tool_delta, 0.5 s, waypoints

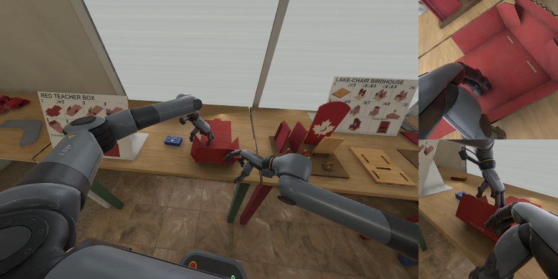R 92 477 302, -57 82 -6, -28 -13 95, 75, tips 17 1 124, 28 94 125, 6 93 124, -13 40 66. L -50 535 512, -24 97 -8, -97 -24 1, 70, tips 16 -4 123, 28 -90 125, 6 -91 124, -13 -40 66. Base. Head 11 46. Camera 564, 0 71 70, 100 0 0

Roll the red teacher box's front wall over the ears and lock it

R478548502490475475502t500499500i500499500m500503500r500500501 L500497511497503501511t500501500i500500500m500478499r500500499 B500500500
